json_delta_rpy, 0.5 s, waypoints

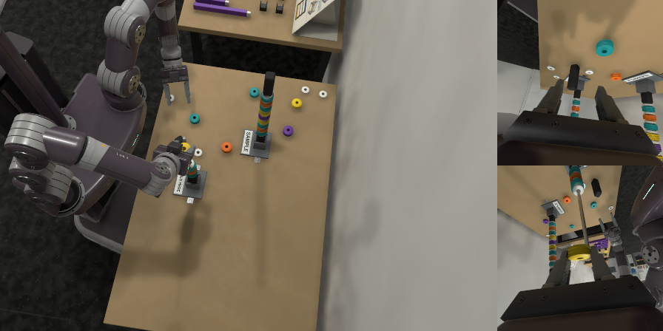R 350 52 415, -8 70 -71, -99 -11 0, 39. L 164 321 129, 39 -60 -69, 85 53 2, 60. Base. Camera 682 -371 1568, -12 36 -93, 92 40 4

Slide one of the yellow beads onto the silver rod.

{"right": {"position": {"x": -21.2, "y": 38.8, "z": 10.0}, "rotation": {"roll": -0.3, "pitch": 0.0, "yaw": -1.1}, "grip": 0.30}, "left": {"position": {"x": -77.7, "y": 53.5, "z": -55.0}, "rotation": {"roll": 0.1, "pitch": 1.0, "yaw": 18.1}}, "base": {"forward": -0.1, "left": 0.0, "turn_left": 0.0}}
